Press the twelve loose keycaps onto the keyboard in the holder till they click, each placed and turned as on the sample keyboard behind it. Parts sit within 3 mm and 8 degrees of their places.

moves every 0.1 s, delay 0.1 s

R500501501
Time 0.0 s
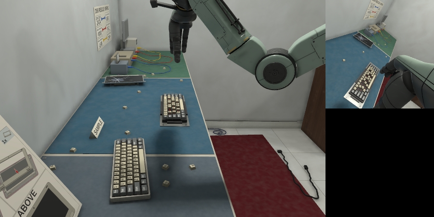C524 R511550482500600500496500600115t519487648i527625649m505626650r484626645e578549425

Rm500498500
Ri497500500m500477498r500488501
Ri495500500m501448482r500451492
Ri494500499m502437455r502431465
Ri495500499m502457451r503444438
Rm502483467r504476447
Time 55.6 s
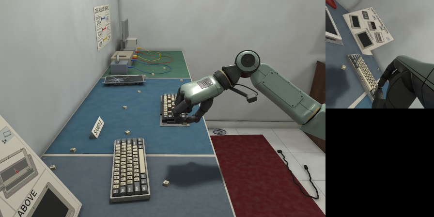C524 R513594435460591515415470457002t522539629i525568631m508553576r486551568e628586401

B550498460
R499500492 B546498462
B539499468
B528499479
B514500489
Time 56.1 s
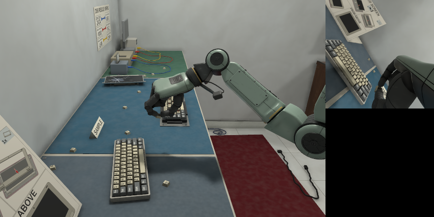C524 R494594447464591522410471468002t522539629i525568631m508553576r486551568e603586401

R506499514
hold
hold
hold
hold
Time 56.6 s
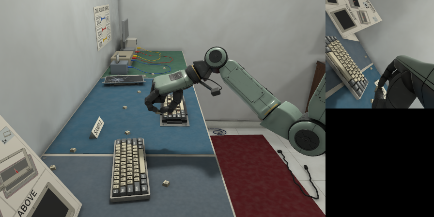C524 R494594452463591521409470470002t522539629i525568631m508553576r486551568e598586404

hold
R501501501
hold
hold
R503500506499501501500
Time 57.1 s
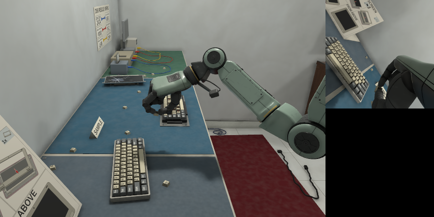C524 R493594451463591521409471470002t522539629i525568631m508553576r486551568e598586404

R502496509498505502500
R501494515496512502500
R502497528493521504500
R504501540491529506500
R507505547491533507500
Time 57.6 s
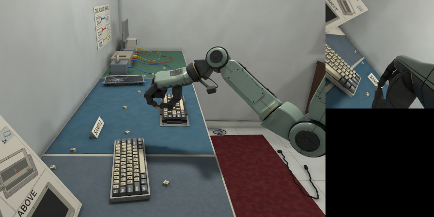C524 R495591464464591522407463502002t522539629i525568631m508553576r486551568e600586403

R508507548492534508500
R509509547493533508500
R510511545493531507500
R511512544493530507500
R511513544494529507500
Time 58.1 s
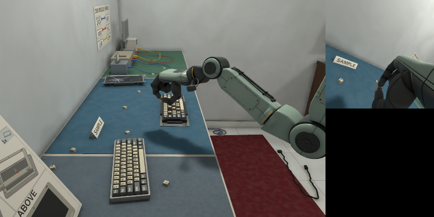C524 R499596488467590528432457560002t522539629i525568631m508553576r487551568e599586404

R510514544492529505500
R510515543487528499500
R509515541482527493500
R507515538481525489500
R506517534482523487500
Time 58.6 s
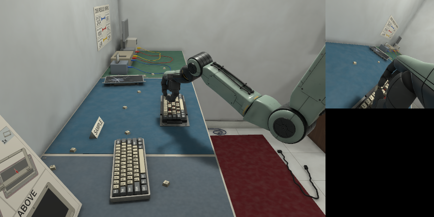C524 R505603510484597516471480594002t522539629i525568631m508553576r486551568e584580419

R507520531485522489500
R508523529488521491500
R506523520493515494500
R503519510498508497500
R501513504500503499500
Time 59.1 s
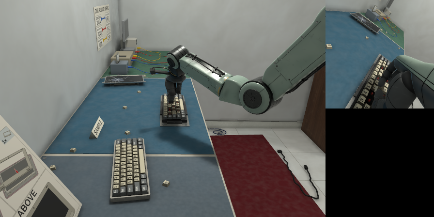C524 R508614522499600499501501600002t522539629i525568631m508553576r487551568e572570433

hold
hold
hold
hold
hold
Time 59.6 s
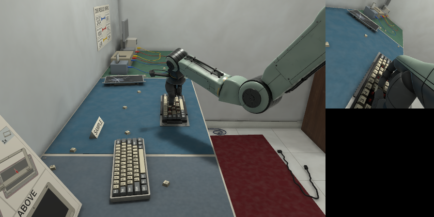C524 R509615522500600499502501600002t522539629i525568631m508553576r486551568e572569434

hold
R498503502
hold
hold
hold
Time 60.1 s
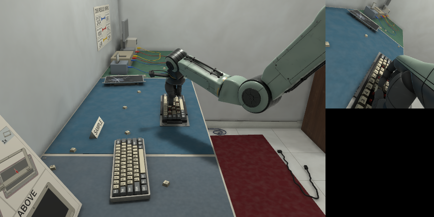C524 R508616522500600499502501600002t522539629i525568631m508553576r486551568e571569434

R499506501500503500500
R499511500500505500500t500505498i500496498m500501500r500501500
R498513501500504500500
R498511502i501497498m500500501
R499508502r500500501
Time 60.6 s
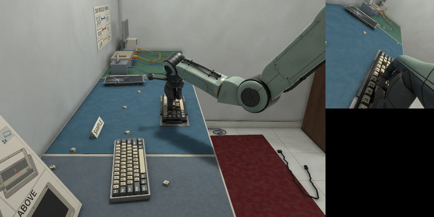C524 R508620522500600499507501600002t522539629i524568631m508554576r486552568e570569434

R500506501t501504498m500500502r500499502
hold
hold
Rt500503499i500498499
Rt500501500i500499500
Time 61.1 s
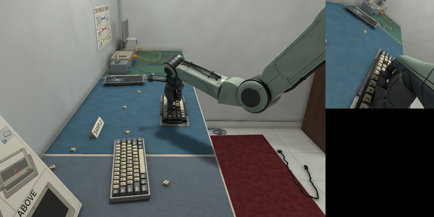C524 R508621522500600500507500600002t522539629i525568631m508554578r487551569e570569434

Rt500499500i500501500
hold
Rt500499500i500502500
Rt500498500i500502500
Ri500502500
Rt500499500i500502500
Rt500501500
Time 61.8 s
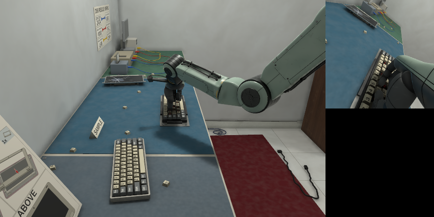C524 R508621522500600500507500600006t522537629i525571630m508554578r487551569e570569434

R499502501
hold
R499499501m500499501r500500501
R499497501i499501500m500499503r500499502
Rt500501500m500499506r500498506
Ri499501500m500500507r500499506
R500502502m500500507r500499506
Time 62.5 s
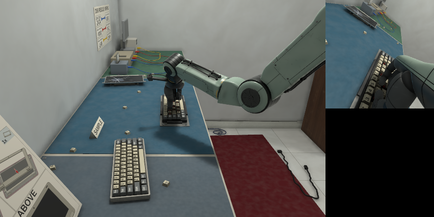C524 R508619521500600500507500600005t522539629i524572630m508553582r487549572e570569433

Rm500499504r500500504
Rm500500502
Rm500500501
Rt500504500i500497500m500501501r500500501
R500502500t500505500i500495500
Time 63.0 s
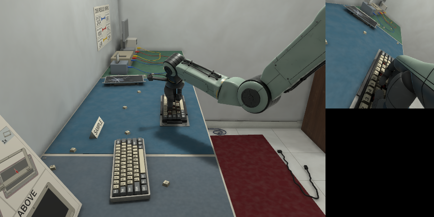C524 R508619521500600500507500600004t522539629i524573630m508552589r487549579e571569433

R501502499t500505500
R501502499t500504500i500495500
R501503499t500503500i501495500
Rt500504500i501495500
Rt500504500
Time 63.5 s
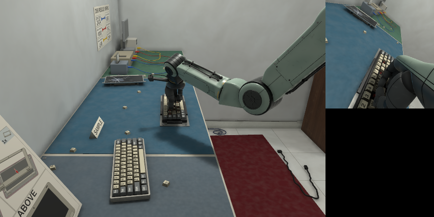C524 R509620520500600500507500600000t522547629i525564631m508553589r487549580e571570432

R499503502t500501499i500499499
R499505502t500502498i500497498m500500498r500500498
R499507502m500500496r500500496
R499508502500502500500
R500510501500506500500t501503499i501497499m500500497r500500497
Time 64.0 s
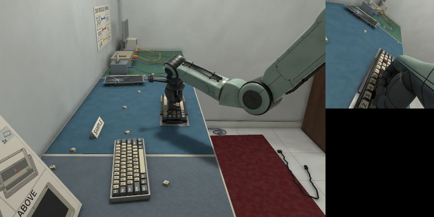C524 R509621520499600500508500600000t522548628i525563629m508553586r487549576e571570432

R500512500500506500500t501505498i501495499m500500496r500500497
R500515501499503499500r500500497
R499516501m500500496r500501497
R499516500m500500496r500501497
Rr500501497
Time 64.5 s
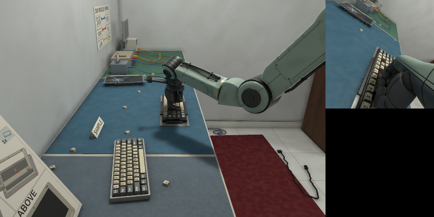C524 R509621521499600501514499599000t522548627i526562629m508553580r487549572e570569433

Rm500500497r500501497
Rm500501497
R500510500t501504499i500498500m500501499
R500499500t501497500i499505501m500499505r500499504
R497487497499498500500t501489502i498513501m500500507r500500508
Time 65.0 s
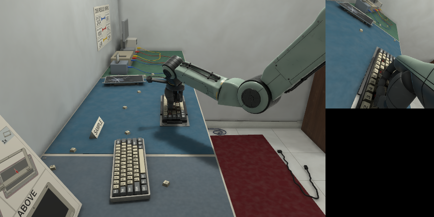C524 R509621520499600500514500599000t522548628i526562629m508554577r487551569e570569433

R493474493502496501500t500488501i498514501m500498510r500500508
R488472486508493505500m499500506r500499506
R484478479515490511500m499500505r500498504
R480486473519487515500
R476490468520484515500m500500502
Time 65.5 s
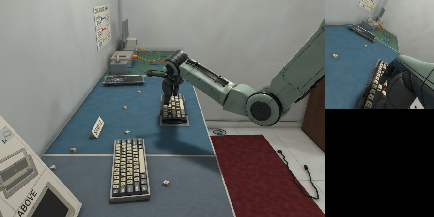C524 R502608513487598515502485599010t522536629i523577631m508552588r487548579e575575424

R472493465518482512500
R467496461511480506500
R464499459505479500500
R463503458502478497500
R465506460499478495500
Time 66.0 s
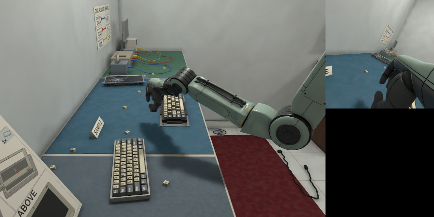C524 R482605488467591526466463586010t522535629i523577631m508552589r487548580e586583408

R470509464498480493500
R476511470499484493500
R484513480499489496500
R492513490499494499500
R497508497
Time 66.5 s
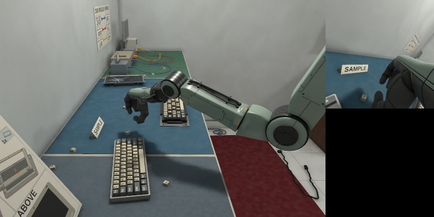C524 R471610473470594518442468575010t522535629i523577631m508552589r487548580e583582407

R500503500500499500500
hold
hold
hold
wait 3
R495508505497498495500
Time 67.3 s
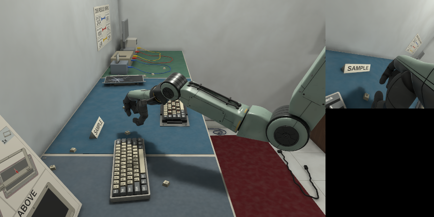C524 R470611473470594517442468575010t522535629i523577631m508552589r487548580e583582407

R490515508494496490500
R488517509492495486500
R489517507492495485500
R491518505492495486500
R494519503493496488500
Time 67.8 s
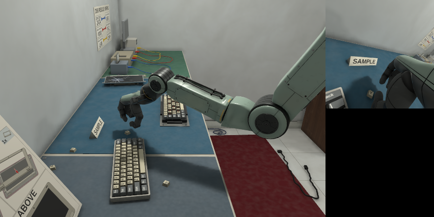C524 R466618475488599506433488573010t522535629i523577631m508552589r487548580e572576415

R497517502497498493500
R500515502
R501511501
R500506501
R500504501
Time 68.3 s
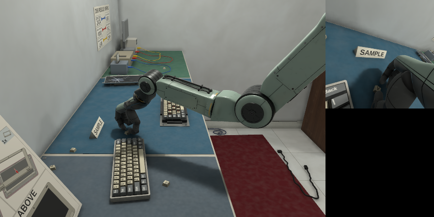C524 R465626475500600500429500571010t522535629i523577631m508552589r487548580e565572419

hold
hold
hold
Rt500503500i500496500
Rt500505500i500495500
Ri500495500
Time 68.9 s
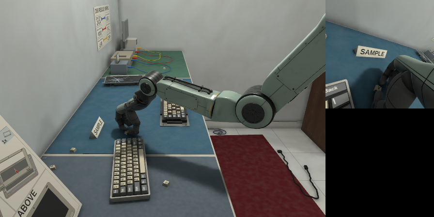C524 R466627475500600500429500571008t522537629i524575631m508552589r487548580e565572419

Ri501495500
Ri501495500
Rt500501500i501495500
Rt500498500i500499500
Rt500501498i500498498m500500499r500500499
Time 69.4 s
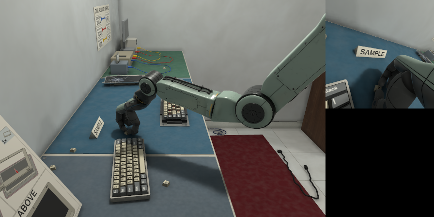C524 R465626475500600500429500571002t522540629i525569632m508552589r487548580e565572419

Rt501504498i501496497m500500496r500500497
Rt501506498i501494497r500500496
R500500502m500500496r500500496
R500497502m500500496r500500497
R500490501m500500496r500500497
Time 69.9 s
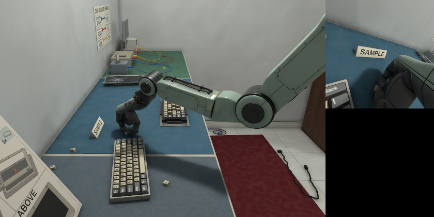C524 R465626475500600500429500571002t522539629i525568631m508553584r487548575e565572419

R500483501t501507497m500500496r500501497
R500484501
R500493502499500500500i501495498m500500496r500501497
hold
Rm500501497r500501497
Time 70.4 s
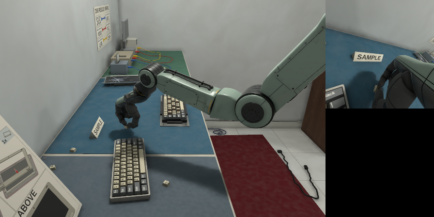C524 R466620475499600500429500571002t522539629i525568631m508553578r487549571e565572419

hold
R501496502500499500500
R503486504r500502499
R509477511503496504500
R520472521508492510500
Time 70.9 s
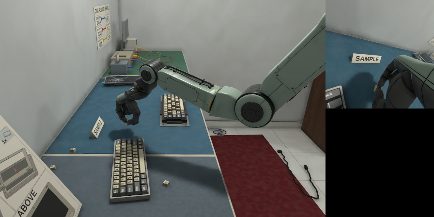C524 R466615476498600500428499570002t522540629i525568631m508554576r487552568e565572419

R529475527513489516500
R531483528518489519500
R532490529519489516500
R532494531516489509500
R532497533513489503500
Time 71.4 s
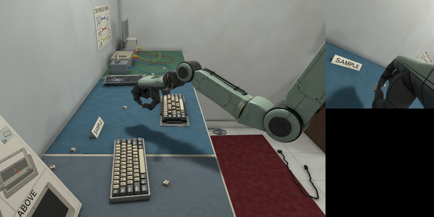C524 R481603492469592525422461548002t522540629i525568631m508554576r487552568e585581415

R534500535510489498500
R536502537507488493500
R537505538502487488500
R535508537496487484500
R529509533490489483500
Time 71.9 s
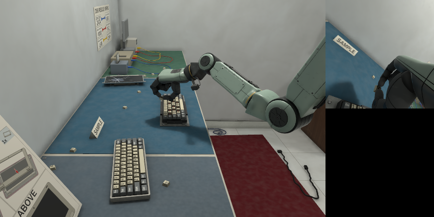C524 R500603512473592529409466523002t522540629i525568631m508554576r487552568e590580423

R524510528485490482500
R521513524484491483500
R520517523487492488500
R519520521490493492500
R513519514494496495500
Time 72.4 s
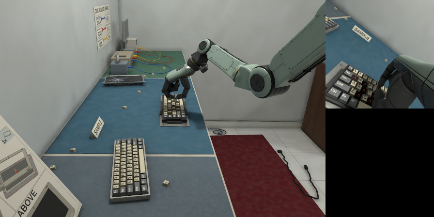C524 R514611524497600503401497509002t522540629i525568631m508554576r487552568e583565450

R505517508498498498500
R501511504
R499504503501500500500
hold
hold
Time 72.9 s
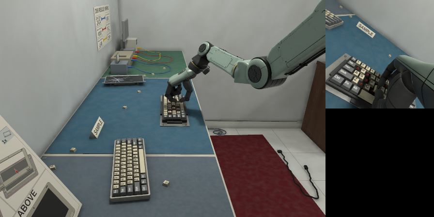C524 R517615527500600500400500507002t522540629i525568631m508554576r487552568e583559456

R498509501
R497514501t500505498i500495498
R497514501i500496498
R498511503r500499501
R499509503t501504498m500500501
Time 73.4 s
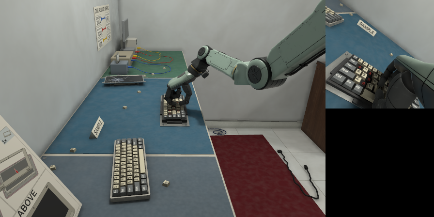C524 R516620526500600500400500507002t522540629i524568631m508554576r487552568e582560455

R500506503m500500502r500499501
R499504503r500499501
hold
Rm500500501r500500501
Rr500500501
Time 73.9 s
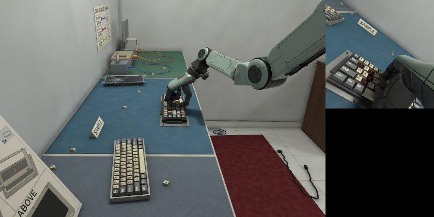C524 R516621526500600500400500507002t522540629i524568631m508554578r487550569e582560455

Rt500503499i500497499
R500503503t500501500i500499500
Rt500499500i500501500m500500499r500500499
hold
Rt500498500i500501500
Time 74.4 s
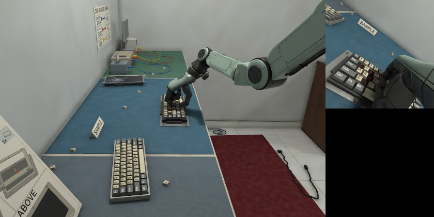C524 R516621526500600500400500507002t522540629i524569631m508553578r487550569e582560455

Rt500498500i500502500
Rt500497500i500502500
Rt500497500
Ri499501500
Ri499501500
R500502503i500501500
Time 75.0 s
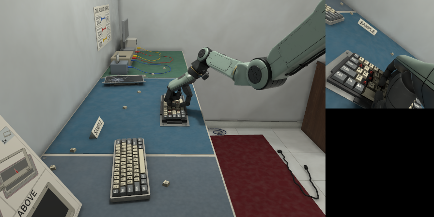C524 R516621526500600500400500507007t522536629i524571631m508553578r487550569e582560455

R500500503t500500501
R500499503t500502500i500502499m500499504r500499504
R500500503t500503500m500500507r500499506
Rt501503500i500501500m500500507r500499507
R499502503t500502500m500500507r500499506
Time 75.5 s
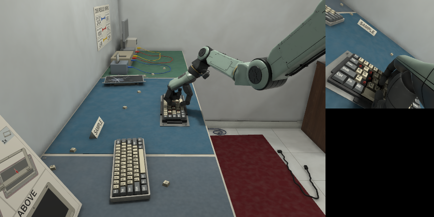C524 R517620526500600500400500507006t522538629i524574631m508553583r487549574e583560455

Rm500499504r500499504
Rt500501500i500498500m500500503r500500503
R500502503t500504500i500494500m500500502
R501502503t500504500
R502503503t500504500i501494500
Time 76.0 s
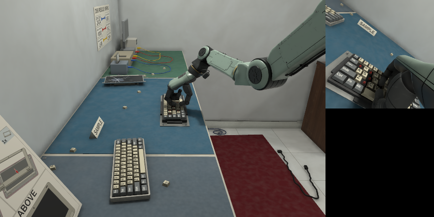C524 R517619526500600500400500507000t522542629i524569631m508552589r487549580e583560455

R502502503t500503500i501494500
R501502503t500503500i501495500
R500503503t500504499i500497499
R500504503t500504499
R499505503t500504500
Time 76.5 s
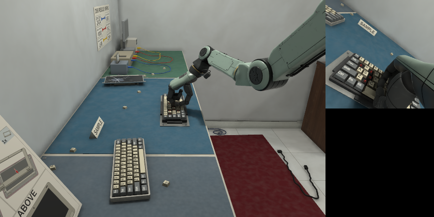C524 R518620526500600500400500507000t522546629i525563631m508552590r487549580e583561455

R499507503t500501499i500498499m500500499r500500499
R499508503500499500500i501497499m500500497r500500497
R499508503500497500500t501501499m500500496r500500496
R500509503500496500500m500500496r500500496
R500509503m500500497r500500497
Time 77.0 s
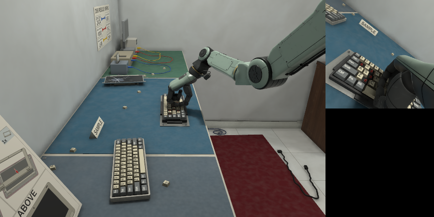C524 R517621526499600500400499504000t522547628i526562630m508552586r487549576e583560456

R500510502t500503499i500497499m500500498
R501514502t500505498i500495498m500500497r500501497
R501517502499499499500m500500496r500501497
R501516503r500501497
Rt501504499m500500496r500501497
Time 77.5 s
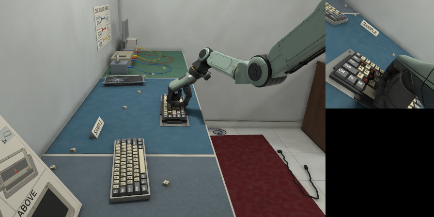C524 R517621526499600500400499502000t522548627i526561629m508552581r487550572e582558457

Rr500501497
Rm500501497
R502514503i501496500r500501498
R502505502t501500500i500501501m500500502r500500502
R501494501t500493502i498510502m500497505r500499506
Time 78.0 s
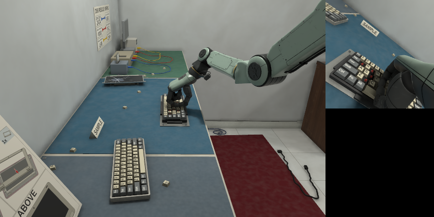C524 R517621526499600500400499502000t522547628i526562630m508553577r487551568e583558457

R498482494500498500500t500488501i498515501m500498510r500497511
R494474485502496501500m500499509
R492477472504493503500m500502507r500499505
R490482465507491505500
R489487461509490507500
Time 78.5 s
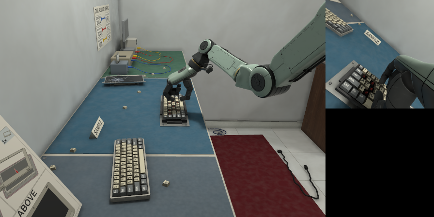C524 R515610517496600505400496494009t522536629i524577631m508552589r487548579e584564450

R489491458511490509500
R489493454512489510500
R490494449513488510500
R490496446512487510500
R491497445508486507500
